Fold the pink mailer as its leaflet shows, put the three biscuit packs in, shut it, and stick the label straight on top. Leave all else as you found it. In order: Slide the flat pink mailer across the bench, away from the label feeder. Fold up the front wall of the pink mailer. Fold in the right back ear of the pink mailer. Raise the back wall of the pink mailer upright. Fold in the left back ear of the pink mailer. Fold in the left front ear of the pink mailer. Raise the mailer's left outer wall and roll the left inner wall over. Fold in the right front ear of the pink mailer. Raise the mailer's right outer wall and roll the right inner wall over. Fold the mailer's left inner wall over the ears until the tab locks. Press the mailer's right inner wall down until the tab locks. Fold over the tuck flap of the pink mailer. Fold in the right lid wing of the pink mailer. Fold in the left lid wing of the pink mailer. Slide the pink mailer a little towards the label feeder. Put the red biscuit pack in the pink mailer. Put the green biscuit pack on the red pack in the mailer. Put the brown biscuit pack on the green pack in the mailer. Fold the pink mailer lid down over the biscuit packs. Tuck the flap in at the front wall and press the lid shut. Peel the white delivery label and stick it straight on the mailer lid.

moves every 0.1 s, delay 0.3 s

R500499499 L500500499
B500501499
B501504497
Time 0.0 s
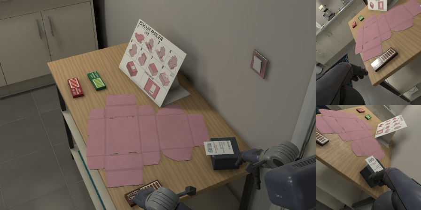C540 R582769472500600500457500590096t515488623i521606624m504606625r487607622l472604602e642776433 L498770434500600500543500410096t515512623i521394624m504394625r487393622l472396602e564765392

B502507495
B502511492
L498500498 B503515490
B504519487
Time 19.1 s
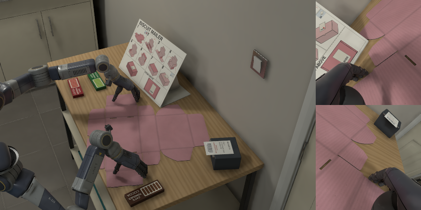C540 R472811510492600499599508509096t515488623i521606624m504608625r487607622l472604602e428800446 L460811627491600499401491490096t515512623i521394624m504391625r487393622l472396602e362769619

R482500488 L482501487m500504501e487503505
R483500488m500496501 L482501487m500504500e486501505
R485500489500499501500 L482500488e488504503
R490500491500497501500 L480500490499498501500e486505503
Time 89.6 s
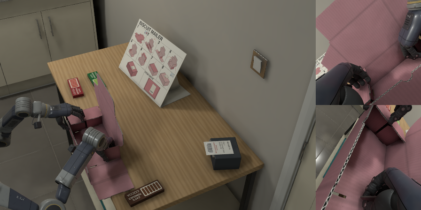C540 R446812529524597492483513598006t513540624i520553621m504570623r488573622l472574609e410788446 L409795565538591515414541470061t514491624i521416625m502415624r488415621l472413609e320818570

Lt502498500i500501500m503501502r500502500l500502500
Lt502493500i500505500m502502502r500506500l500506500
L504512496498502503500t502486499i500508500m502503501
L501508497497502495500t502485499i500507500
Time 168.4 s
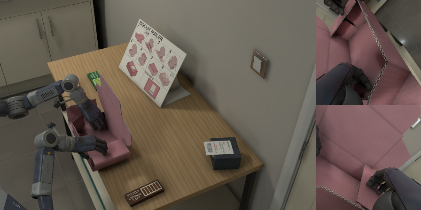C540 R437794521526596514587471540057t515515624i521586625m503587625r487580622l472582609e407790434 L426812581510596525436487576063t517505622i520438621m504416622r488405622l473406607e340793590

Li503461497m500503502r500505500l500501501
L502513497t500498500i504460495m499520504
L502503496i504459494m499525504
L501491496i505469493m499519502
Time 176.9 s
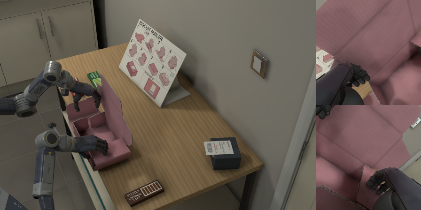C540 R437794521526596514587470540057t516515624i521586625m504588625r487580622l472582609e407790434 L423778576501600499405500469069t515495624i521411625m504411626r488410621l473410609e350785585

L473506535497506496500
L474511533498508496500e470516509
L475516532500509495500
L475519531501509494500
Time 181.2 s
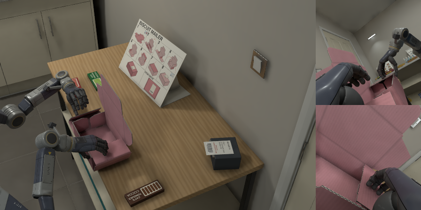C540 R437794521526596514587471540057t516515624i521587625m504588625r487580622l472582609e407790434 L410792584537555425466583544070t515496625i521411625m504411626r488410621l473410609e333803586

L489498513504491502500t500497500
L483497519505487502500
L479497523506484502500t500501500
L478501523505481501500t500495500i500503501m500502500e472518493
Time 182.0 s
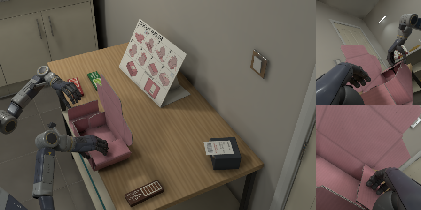C540 R437794521526596514587471540057t516515624i521587625m504588625r487580622l472582609e407790434 L400792597555563446450577539061t515492625i521416626m504416625r488414621l473415610e321810584

L498529492498490492500t500501500i500498500
L506526482497495493500
L511520478497498494500
L511512480498499496500
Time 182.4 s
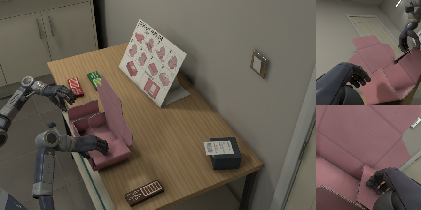C540 R437794521526596514587471540057t516516624i521587625m504588625r487580622l472582609e407790434 L394801601573559464446581524062t515492624i521416625m504415625r488414621l473415610e311820570

L509506484499500498500
L507503488
L507501490500500499500
L508500488
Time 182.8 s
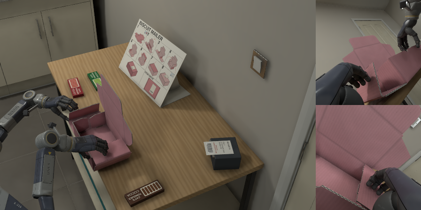C540 R437794521526596514587471540057t516516624i521587625m504588625r487580622l472582609e407790434 L398808592578552465452586519062t515492625i521415625m504415625r488414621l473415610e307824559

L509498486500501500500
L507492490500503501500
L506488495499506501500
L506485497499509500500
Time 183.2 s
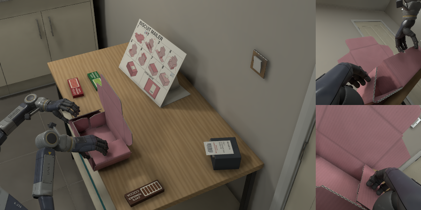C540 R437794521526596514587471540057t516516624i521587625m504588625r487580622l472582609e407790434 L401808587579551465453586519062t515492625i521415625m504415625r488414621l473415610e306825556

L507485497499512500500
L509485497499514501500t500498500
L510486496500515502500t500496500i500502500m500501500r500506500l499501499
L512487495500517503500t500491500i500504500m500502500l499503499
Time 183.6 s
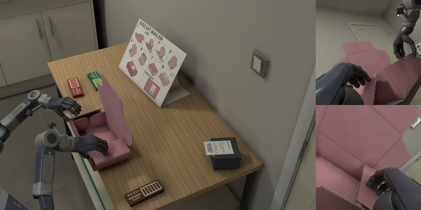C540 R437794521526596514587471540058t515515624i521587625m504588625r487580622l472582609e407790434 L404802584574550456455586524064t515494625i521415625m504415625r488414621l473415610e309824560

L513489494500517504500t501485500i500507500m500503500
L511491495500514503500i500505500
L508494496501510502500i500505500m500505500r500504500l500502499
Lt499508500i500494500m500497500r500495500l500494500
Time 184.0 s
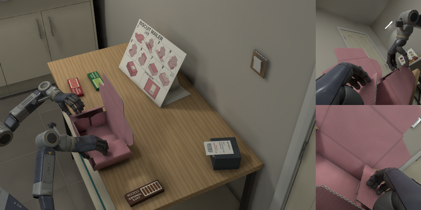C540 R437795521526596514587471540059t516514624i521588625m504589625r487580622l472582609e407790434 L408796582560553439459585534059t515491625i521418625m504416625r488419621l473419611e318818572

Lt499511500l500493500
Lt499511499r500494500
Lt500506499
R501500500500500500500
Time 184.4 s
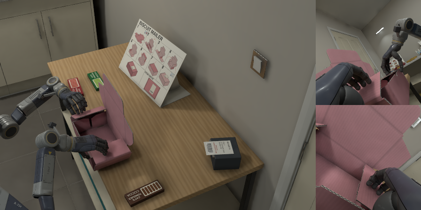C540 R437794521526596514587471540059t516514624i521588625m504589625r487580622l472582609e407790434 L410794581550555433462584539055t515488625i521418626m504417625r488418621l472415610e325812578

Lt501498500
Lt500496501
Lt500495501
R498502499
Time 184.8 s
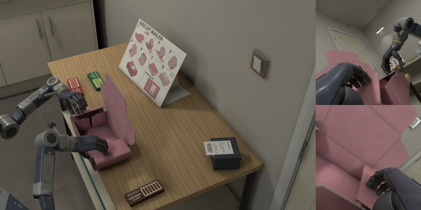C540 R438794522527595515586469540055t516516624i521585625m504588626r487580622l472582609e407790434 L410794581551555433461584539067t515496624i521415625m504415625r488414621l472412609e324812578

Rt501502500 L499499499t501496500
Lt501496500
R498504499500500503500i500498500 L499499499
R498508500501499506500 L499499498501501499500
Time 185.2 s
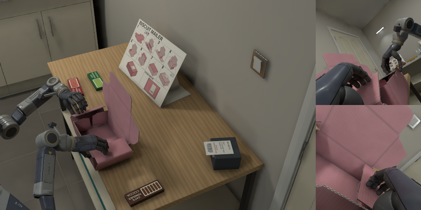C540 R438794522527595514587470540054t516518624i521585625m504589626r487580622l472582609e407790434 L410794581551555433461584539063t514493625i521415625m504415625r488414621l472412609e324812578

R498508500500499506500
hold
Rt501501500m500495501 L500500500
R499508499
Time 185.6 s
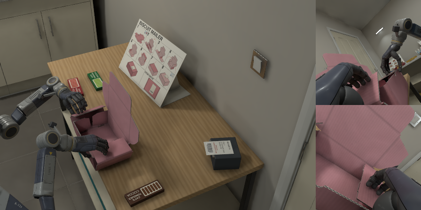C540 R437794522523596516587472540055t516518624i521586625m504590625r487580622l472582609e407791434 L410794580551555433462584540062t515492625i521415625m504415625r488414621l472412609e324812578

hold
Rt500501500
R499508499499500504500
L499499499
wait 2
Lt501498499
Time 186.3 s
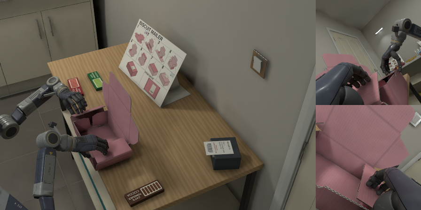C540 R437794522523596516587472540056t516518624i521586625m504591625r487580622l472582609e407791434 L410794581551555433462584540062t515491625i521415625m504415625r488414621l472412609e324812578

R499511500
R499513501
R498513503 Lt501499500
R498513504
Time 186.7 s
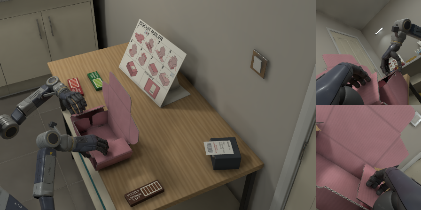C540 R437794522523596516587472540056t516518624i521586625m504591625r487580622l472582609e407791434 L409794580551555433462584540061t515491624i521415625m504415625r488414621l472412609e324812578

R498513506
R497513507 Lt501499501
R496514509
R496513510
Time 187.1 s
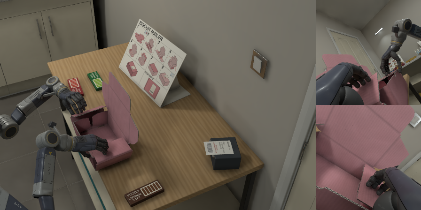C540 R437794523524596516587471540055t516517624i521585625m504590625r487580621l472582609e407791435 L409794580551555433463584540062t515492624i521415625m504415625r488414621l472412609e324812578

R496513509
Lt500498500
hold
R498513503
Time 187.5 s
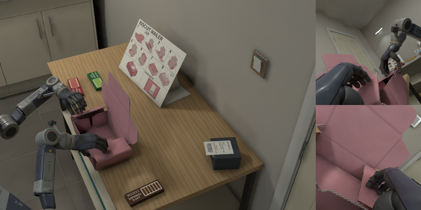C540 R436795525525596516587471539055t516517624i521584625m502590625r487580621l472582609e408791437 L409794580551555433462583540062t516492625i521415625m504415625r488414621l472412609e324812578

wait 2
R498513504
R497514505
R496513507
R496513508 Lt500498500
R496513507
R496513506
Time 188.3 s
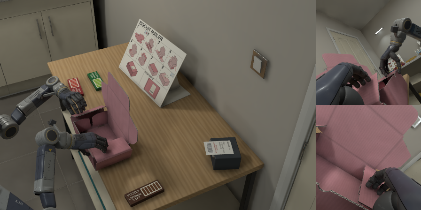C540 R436795525525596515587471539055t515517624i521584625m502590625r487580621l472582609e408791438 L409794580551555433462583540062t515492625i521415625m504415625r488414621l472412609e324812578

R498512504
R498512503
Lt499498500
hold
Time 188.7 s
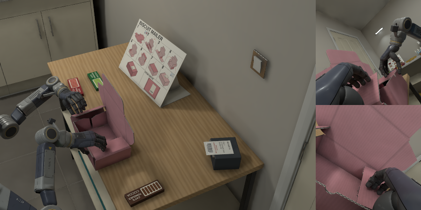C540 R435795528524596515587472540054t516517624i521584625m504588626r487581620l472582609e408791440 L409794581551555433462584540062t515492625i521415625m504415625r488414621l472412609e324812578

hold
R499513502 L504498497501503501500t500499500
L508496494503507504500
L513496492506510506500
L515496490508511507500
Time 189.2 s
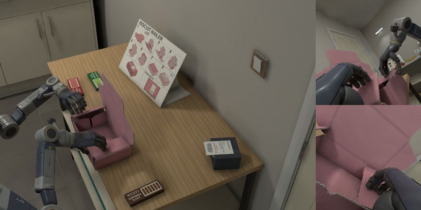C540 R435795528524596515587472540054t516517624i521584625m504588626r487581620l472582609e409790441 L409794580550555433462583540062t515491624i521415625m504415625r488414621l472412609e324812578

L516497488509510508500
L515498487510509508500
L514500486510507507500
L512501486509505507500
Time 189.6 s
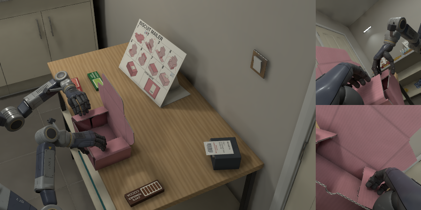C540 R435795528525596515587471540054t516517624i521584625m504588626r487581620l472582609e408790440 L414792576534565432462575554062t515492624i521415625m504415625r488414621l472412609e332805584

L510501488507503506500t498497500
L508502491505501503500t498495500
L505502494503500501500t497493500
R499513501 Lt496491500
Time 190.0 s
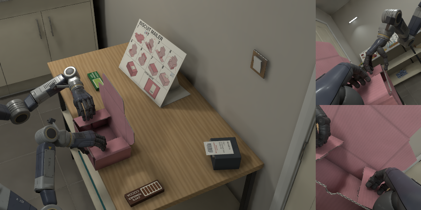C540 R435795528525596515587471540054t516517624i521584625m504588626r487581620l472582609e408790441 L419792571519578440460562568065t517495624i521415625m504415625r488414621l472412609e339796587

Lt496490500
R499513501 Lt496489500
Lt496488500
L503501496t495487500
L503501495t495486500
R499513500 L503501495t497486500
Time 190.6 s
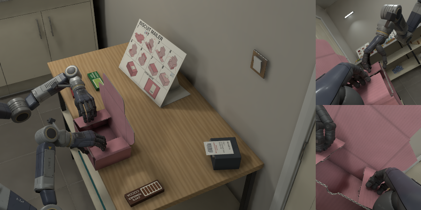C540 R435795528525596515587471540054t516517624i521584625m504588626r487581620l472582609e408791440 L420793570517581444459558570067t517497624i521415625m504414625r488414621l472412609e341794587

L503501495
Lt498487499
R499514500 Lt498486499
hold
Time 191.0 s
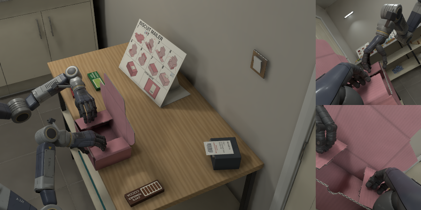C540 R435795528525596515587471540054t516517624i521584625m504588626r487582620l472582609e408791440 L420793570517581444459558570064t514494624i521415625m504414625r488414621l472412609e341795587

Lt499485500
L502500496500501500500
L503502494506500503500
L505504492512500507500t500485499
L506505491514501509500t500485499
L506507491514501510500
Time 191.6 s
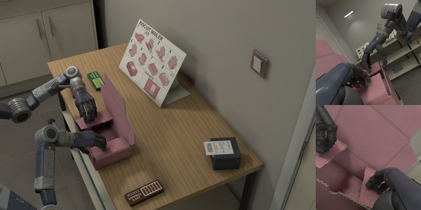C540 R434795528525596515587471540054t516517624i521584625m504589626r487582620l472582609e408791440 L420793570516581444459557571064t514493624i521415625m504414625r488414621l472412609e342794587

L507508492514501510500
L507509492514501510500
L506510492513500510500t499485500
L506511493512500510500
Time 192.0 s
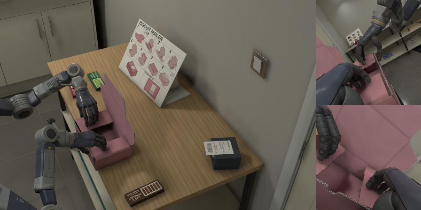C540 R434795528525596515587471540054t516517624i521584625m504589626r487582620l472582609e408791440 L421795569504592462453535581063t514492624i521415625m504414625r488414621l472412609e345789588

L506511494509501508500m500501500
L505510494506501506500
L503507495503500503500t499483499
L502504496501500501500
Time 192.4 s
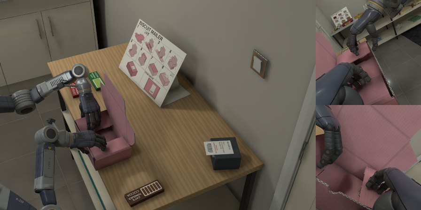C540 R434795528525596515587471540054t516518624i521584625m504589626r487582620l472582609e408791440 L422798568489598482450510586063t515493624i521415625m504414625r488414621l472412609e350782588

hold
Lt499483499
Lt499491500i500504500r500504500l500503500
L502503496499500500500t500498500i500512500r500512500l500511500
